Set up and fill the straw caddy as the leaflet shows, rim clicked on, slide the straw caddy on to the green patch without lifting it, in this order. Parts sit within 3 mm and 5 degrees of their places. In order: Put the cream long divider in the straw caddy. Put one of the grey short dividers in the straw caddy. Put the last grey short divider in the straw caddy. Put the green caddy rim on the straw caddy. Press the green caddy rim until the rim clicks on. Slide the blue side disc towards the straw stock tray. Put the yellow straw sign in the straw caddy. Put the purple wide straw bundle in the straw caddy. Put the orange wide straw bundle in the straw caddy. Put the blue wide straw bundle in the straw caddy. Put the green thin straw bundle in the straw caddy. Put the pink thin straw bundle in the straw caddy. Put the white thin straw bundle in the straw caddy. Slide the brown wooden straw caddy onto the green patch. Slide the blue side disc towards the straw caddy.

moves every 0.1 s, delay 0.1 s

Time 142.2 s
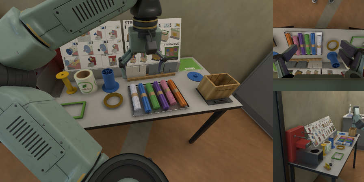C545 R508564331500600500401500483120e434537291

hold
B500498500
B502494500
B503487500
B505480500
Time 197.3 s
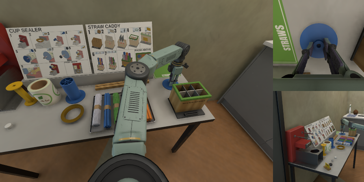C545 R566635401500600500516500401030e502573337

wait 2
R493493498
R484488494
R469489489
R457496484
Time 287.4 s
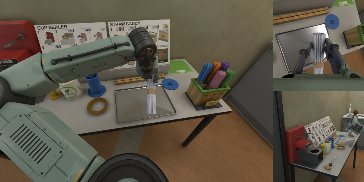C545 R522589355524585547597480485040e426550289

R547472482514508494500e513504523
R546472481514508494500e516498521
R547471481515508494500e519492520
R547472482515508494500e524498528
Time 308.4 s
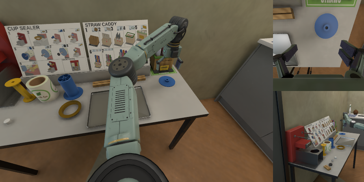C545 R552604397500600500599500516120e490568336

hold
hold
hold
hold
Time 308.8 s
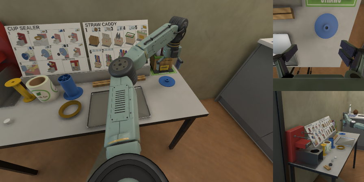C545 R552604397500600500599500516120e490568336

hold
hold
hold
hold
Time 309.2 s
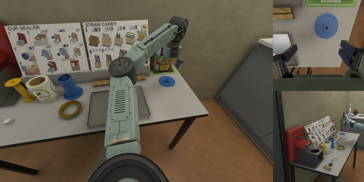C545 R552604397500600500599500516120e490568336

done
